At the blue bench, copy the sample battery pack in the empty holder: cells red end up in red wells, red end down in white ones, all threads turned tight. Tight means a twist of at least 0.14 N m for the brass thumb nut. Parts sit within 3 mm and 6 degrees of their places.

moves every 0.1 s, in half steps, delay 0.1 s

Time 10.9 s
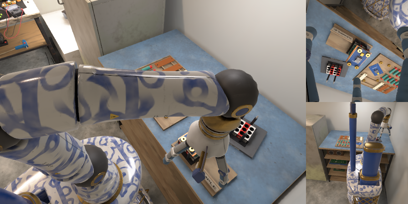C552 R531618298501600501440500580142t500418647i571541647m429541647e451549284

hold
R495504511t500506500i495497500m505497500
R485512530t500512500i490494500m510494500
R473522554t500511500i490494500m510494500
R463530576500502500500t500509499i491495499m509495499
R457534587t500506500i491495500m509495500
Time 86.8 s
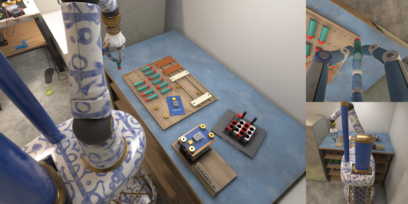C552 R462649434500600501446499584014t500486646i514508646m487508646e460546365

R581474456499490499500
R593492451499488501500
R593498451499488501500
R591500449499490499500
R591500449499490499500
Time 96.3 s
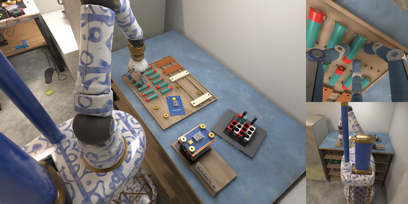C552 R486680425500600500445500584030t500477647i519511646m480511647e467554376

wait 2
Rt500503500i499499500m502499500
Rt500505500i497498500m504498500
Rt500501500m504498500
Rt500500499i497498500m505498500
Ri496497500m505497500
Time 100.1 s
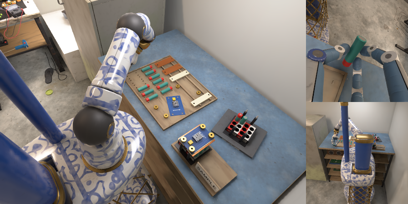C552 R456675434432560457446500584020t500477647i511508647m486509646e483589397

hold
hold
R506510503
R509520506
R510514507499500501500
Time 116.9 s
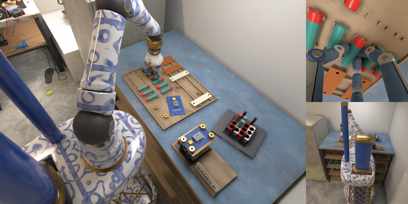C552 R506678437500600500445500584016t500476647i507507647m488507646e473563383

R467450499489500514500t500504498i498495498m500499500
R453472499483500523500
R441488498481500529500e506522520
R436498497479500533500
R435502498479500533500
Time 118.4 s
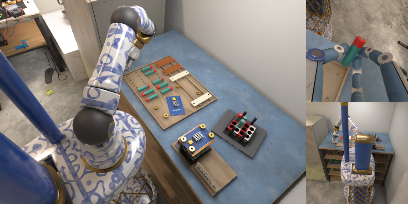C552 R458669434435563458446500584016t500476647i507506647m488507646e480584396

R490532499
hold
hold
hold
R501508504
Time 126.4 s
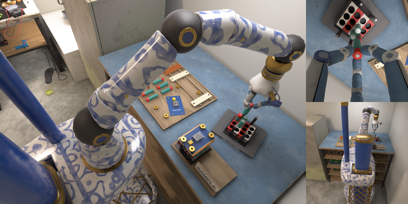C552 R597644359502600498414502551014t500486646i514508647m487507647e517563351

R531554485
R508554497
R499546501
R499536501501500499500e502510510
R499520501
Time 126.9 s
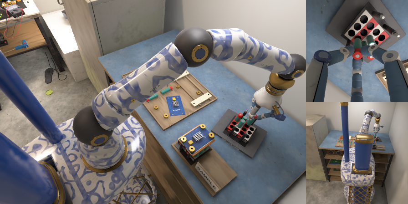C552 R605658355502600498413503548014t500486646i513508646m487508647e525572349

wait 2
R500500500
R500500500
hold
R499500499
R499504499
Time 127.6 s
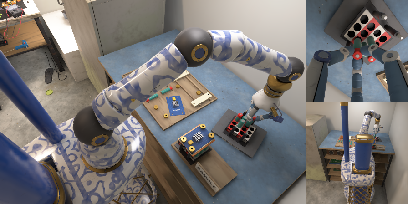C552 R605659355502600498412503548014t500486646i513508646m487508647e525573350

R500508500
R500512500
R500520500
R500530500
R500528500
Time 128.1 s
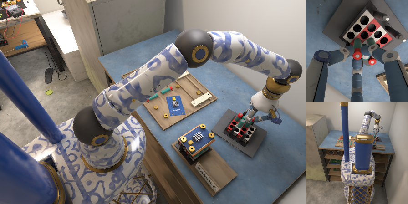C552 R605662355502600498412503548014t500486646i513508646m487508647e526574350

hold
hold
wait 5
Rt500502499i496498498m504499498
Rt500501500i499500500m501500500
Rt500499500i501501500m499500500
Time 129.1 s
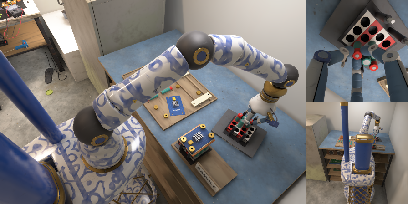C552 R605666355502600498413503548015t500485646i513508646m486507647e527575351

Rt500498500i501501500m499501500
Rt500498500i502501500m498502500
Rt500497500i502501500m497502500
Rm497503500
Rm497503500
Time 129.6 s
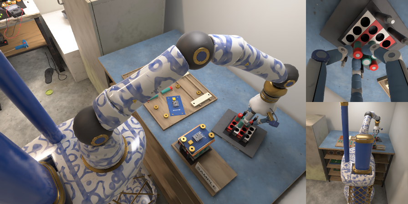C552 R605666355502600498413503548020t500482647i516510647m484507646e527575351

hold
Rm498504501
Rm498504501
R499498501
R497484503t500497500i503501500m495506501
R496458501m495506501
R479446516500502500500t500497500m496507501
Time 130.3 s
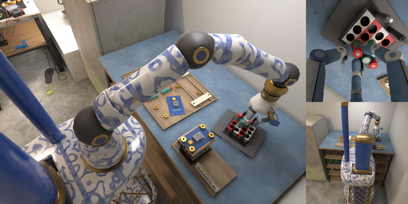C552 R605665355502600498413503549024t500480647i517510647m482509646e526575350

R451458542501506501500m499502500
R430478563501508501500i501501500m501498500
R420492570499508501500e441458538
R419496569499510501500e440466539
R418498571500510503500e442470533
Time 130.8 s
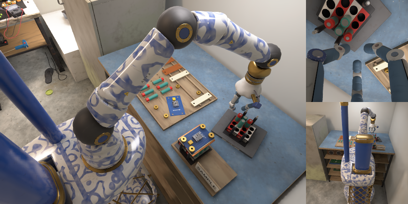C552 R589656369502600499416503554030t500477647i520511647m479512647e515564356

R418500571500510503500
R419500572500510500500
R419500572500510500500
R418498571500510503500
R418498571500510503500
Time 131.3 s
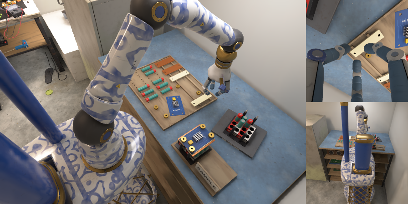C552 R567656389502600499422502562030t500477647i520512647m480512647e499556363

R418500571500510503500m501500500e448492525
R419500572501510501500
R419500572501510501500
R419498569500510500500
R418498571500508500500
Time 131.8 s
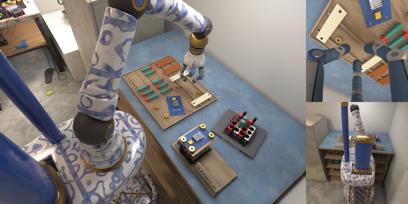C552 R545656408501600500428501570030t500477647i520512647m480512647e486553369

R419500572500508503500e457504525
R420500570500510503500
R420500570501510501500
R419500572501510501500
R418500571500510500500
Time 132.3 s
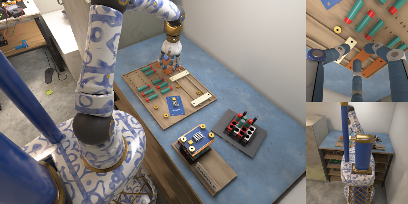C552 R525656426501600500434501575030t500477647i520512647m480512647e474554375

R419500572500510500500
R419502572501510501500e461524529
R420508570501510501500e461530532
R430528560501510501500e468534533
R450554543
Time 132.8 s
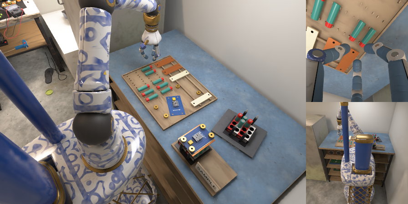C552 R500657448500600499442501582030t500477647i520512647m480512647e463560383

R472572526503502500500
R489576511
R499556501
R501526499
hold
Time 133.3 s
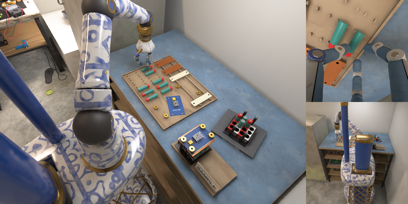C552 R495673453500600500444500583030t500477647i520512647m480512647e461570390

hold
hold
hold
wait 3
R501516499500502500500
R501532499
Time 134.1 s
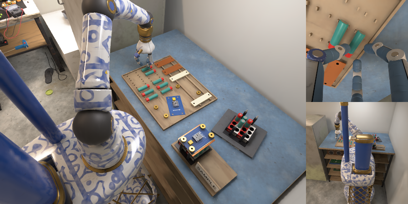C552 R495674453500600501444500583030t500477647i520512647m480512647e461570390

R503534500500502500500
R500528500
R500516500
hold
hold
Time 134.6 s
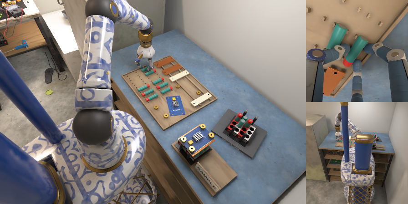C552 R495681453500600500445500584030t500477647i520512647m481512647e462573393

Rt500503500i497498500m502498500
Rt500505500i496497500m504497500
Rt500501500i495497500m504497500
Ri495497500m505497500
Ri495496499m505496499
Ri495496499m501499499
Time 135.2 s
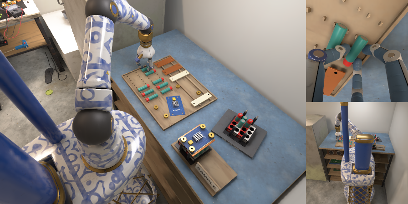C552 R495681453500600501445500584023t500477647i515509647m485509647e462573393

Rt500501499i495496499
Ri495496499
Rt500504498i497498498m504497498
R500502500t500505498i498498498m504497499
Ri498498498
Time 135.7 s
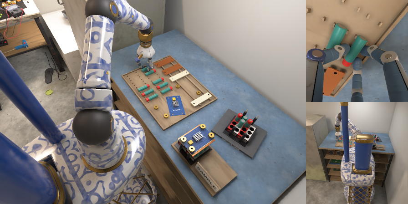C552 R495681453500600500445500584019t500477647i512508647m487508646e462573393

Rt500504499
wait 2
R500466500
R497434497499500501500
R486434492496500507500
R476452488490500513500e501486490
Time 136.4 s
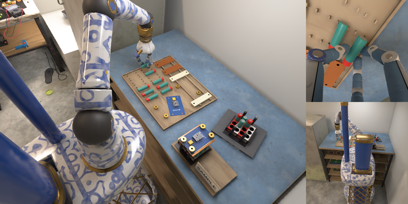C552 R495674453500600500445500584018t500477647i511508646m488508646e462570390

R466470484485500521500e508502500
R456486479481500529500e520514508
R452496478479500533500e526520514
R449500475478502534500e524524515
R447502474478502534500
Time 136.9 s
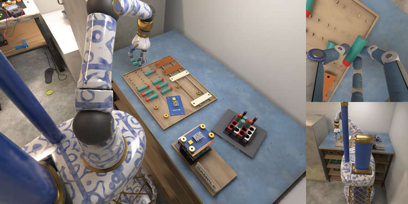C552 R483667447476596485445500584018t500477647i511508646m488508646e465570390

R447502474478500534500
R449502475479500533500
R447502474479500533500
R447502474478500534500
R449504475476500533500
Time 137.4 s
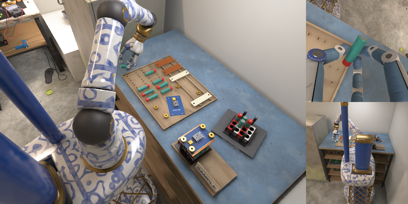C552 R467667440449580468446499584018t500477647i511508646m488508646e470576394

R454512478478502531500
R460520481482502530500
R473534485489500520500
R484544490
R491532494
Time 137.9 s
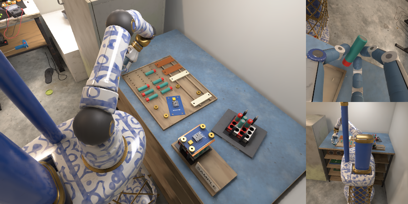C552 R456673434433560457446500584018t500477647i511508646m488508646e475587398

hold
hold
hold
R503512503
R507520507e499524510
R510516507
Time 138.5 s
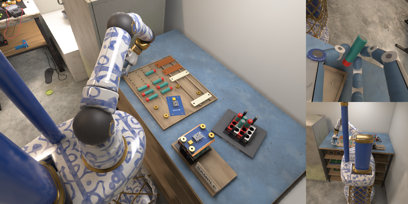C552 R456676434433560457446500584018t500477647i511508646m488508646e475590399

R510506507
R510498507497500500500
R509498506494500500500
R509500508496500499500
R511500508496500499500
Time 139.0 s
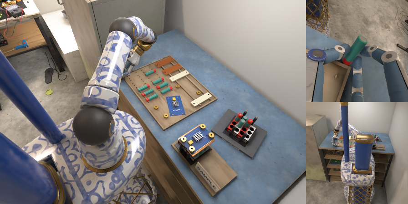C552 R458678436433559456446502584018t500477647i511508646m489508646e476595401

R510500507494502500500
R510500507494502500500
R510502507496500499500
R507504507496500499500
hold
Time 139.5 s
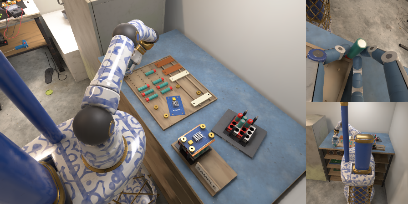C552 R461678438433558453446506584017t500478647i511508646m489507646e477601402

hold
Rm499500500
hold
R500498500501500499500t500502499
R499496499511498486500t500501500i500499500m501500500
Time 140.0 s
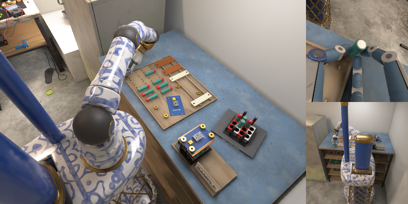C552 R461679439433557453446507584017t500478647i511508646m489507646e478602402

R497494497521498473500t500499500i501500500m500501500
R497488494525498469500t500498500i501501500m499501500
R498482493525498466500t500498500i502501500m498501500
R498480493526498464500t500498500i502501500m497501500
R497480492526498464500t500499500i505502500m495502500e437416458
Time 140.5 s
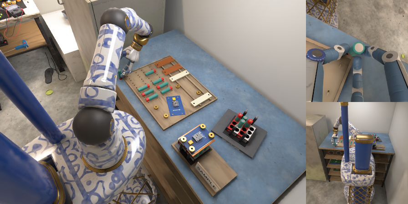C552 R461677438449578464447505585020t500476647i512509646m488508646e469583397

R497480492525498466500t500502500i505502500m495503501
R494480492525498466500t500503500m496502501
R494482492525498466500
R494484492524498464500i502500500
R494488492524498464500m499500500
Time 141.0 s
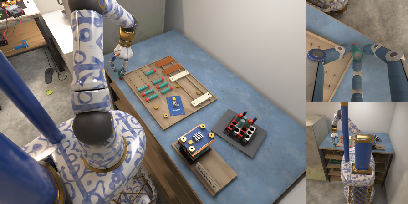C552 R461673437478596485447501585026t500478647i518511646m483510646e454563385

R494492492524498467500t500503499i499498500m502499500
R496494496515498479500t500506499i497498500m504498500
Rt500505500i496498500m504498500
Rt500504500i496498500m504497500
Rt500504500i496498500m504497500
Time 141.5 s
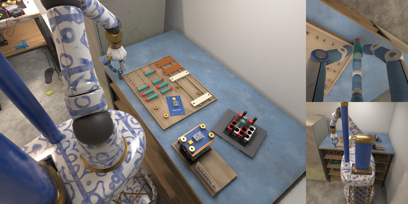C552 R461670436500600501446499584020t500483646i516509646m485509647e444555375

Rt500504500i496498500m504497500
Rt500501500i498499499m502499499
Rt500503498i494497497m506497496
R501498499t500505497i493496496m508496495
R501486499m507496496
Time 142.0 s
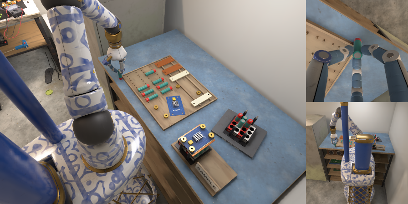C552 R461670436500600500446500584015t500485647i514508647m487507647e444555375

R499472499
R497466497t500504498e494488483
R499468499
R500480500
hold
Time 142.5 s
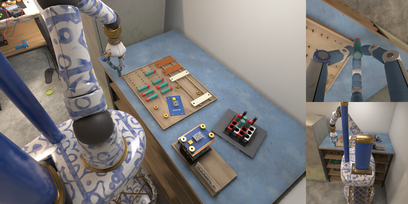C552 R460664435500600500446500584014t500485646i514508646m487507646e443553372

hold
hold
hold
R500464500
R503428497
R517412488
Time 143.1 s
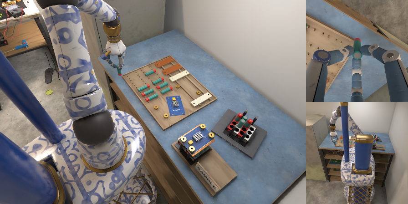C552 R461662435500600500446500584014t500485646i514508646m487507646e444551370

R536416480500496500500
R565444465499492499500
R587478451497490500500e531480471
R595494448497490500500e532484478
R597498446499490499500e535486481
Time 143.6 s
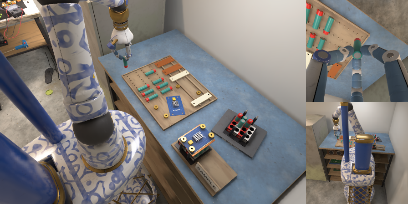C552 R474643428500600500442500581014t500485646i514508646m487507646e451543359

R597500446499490499500e534490483
R597500446499488499500e532494487
R595500448499488499500e531496491
R597500446499490499500e532496495
R597500446500490500500e533500498
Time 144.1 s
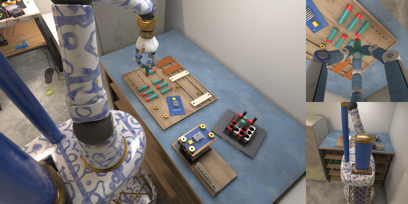C552 R500643413500600500434500575014t500485646i514508646m487507646e460540354

R597498446500490500500
R597498446499490499500
R597500446499488499500
R595502448499488499500
R595500448499490499500
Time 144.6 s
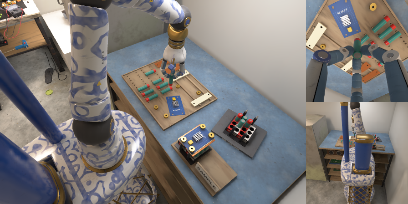C552 R524643399500600499427500568014t500485646i514508646m487507646e470541355

R597500446499490499500
R597498446499490499500t500505498i494496497m506497498
R597500446499490499500e551522513
R595500448500490497500e554524513
R597500446500490497500e560526508
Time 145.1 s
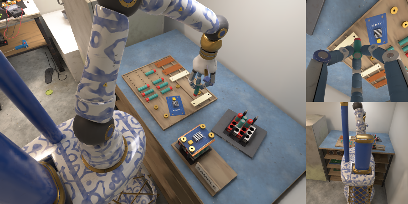C552 R550643384500600498420501560014t500485646i514508646m487507647e484546358

R598500445501490499500e565530502
R597500446500488500500
R595500448499488499500
R597500446500490497500
R597500446500490497500
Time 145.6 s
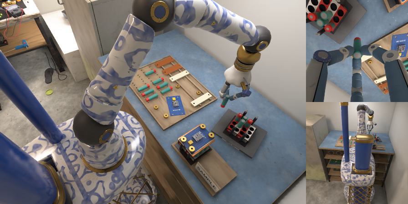C552 R580643368500600497414501551014t500485646i514508646m487507647e503555358

R597500446500490497500
R595502448500490497500
R583518455501492499500
R563538467501494499500e555562481
R537552482500496497500
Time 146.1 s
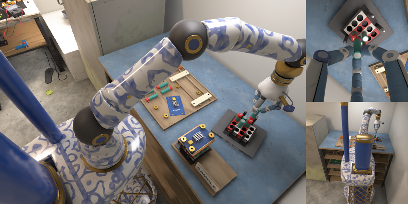C552 R605645353500600497409502542014t500485646i514507646m487507647e524570350

R511554497
R500548503
R499536501
R500520500
hold
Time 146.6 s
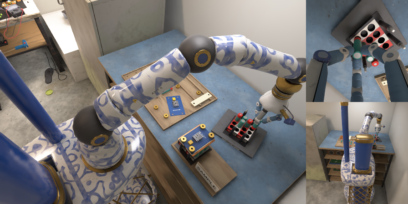C552 R609658351501600497409503540014t500485646i514507646m487507647e529578350

hold
hold
R499502501504500499500
R497506500508500500500
R497510500i494497497m507497496
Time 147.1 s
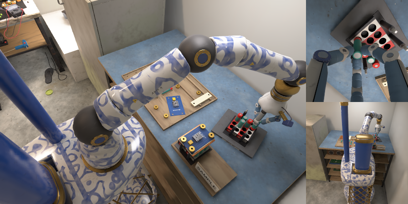C552 R609659351502600498409503541014t500485646i514507646m487507647e528578350

R500514500
R500522500
R500526500
R500518500
hold
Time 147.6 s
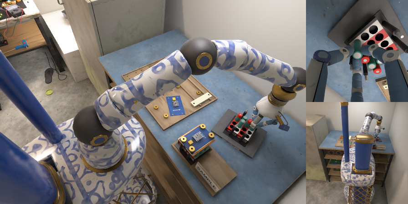C552 R609665351502600501409501541014t500485646i514508646m488507646e529579349

Rt500503498i494498497m504497497
Rt500502499i495498498m503497498
Ri496499498m503498499
Rt500501500i499499500m501499500
Rt500499500i501500500m500501500
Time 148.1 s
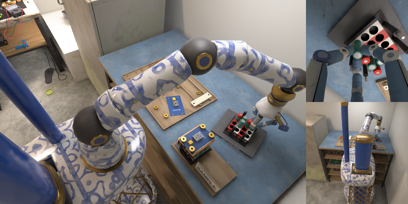C552 R609665351502600501409501541015t500485646i514508646m487508646e530579349

Rm499501500
Rt500498500i501501500m498501500
Rt500498500i502502500m497501500
Rt500498500
Ri501500500m497501500
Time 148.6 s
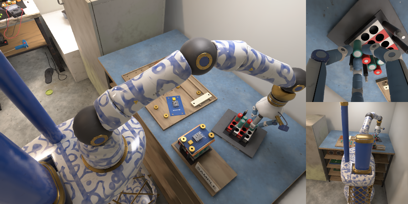C552 R609665351502600501409501541019t500483646i516509647m487509646e530579349

Rm497501501
R500498500i499500500m496500501
R500494500t500498500i501501500m494502501
R499472501t500496500i502502500m492502500
R492450506m492502500
R458456520500506500500m497501500e462454522
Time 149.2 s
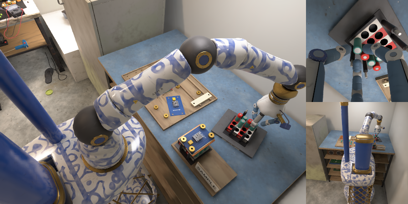C552 R609662351502600501409501541026t500480646i518510647m481511646e529578349

R426474539500510500500m501500500
R409488551499512501500
R405496549499514501500
R403500551500514503500m501500500
R402498552500514503500e430458526
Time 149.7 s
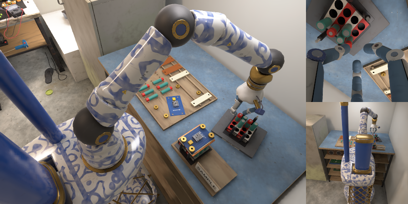C552 R588656363503600501413502550030t500478646i519511647m479512646e513563356

R402500552499512504500
R403500554497512503500
R405500552499514501500
R405500552500514503500
R403500551500514503500e436476508
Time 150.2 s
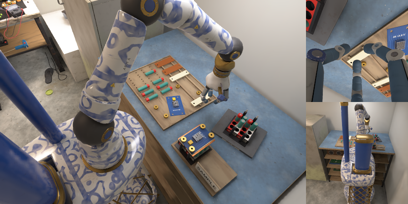C552 R562656377502600501421501561030t500478646i519511647m480512646e494552361

R405498549499512501500e436480508
R406498551499512501500e441482504
R406500551500514503500e446484501
R406500551500514503500
R405500552499512501500
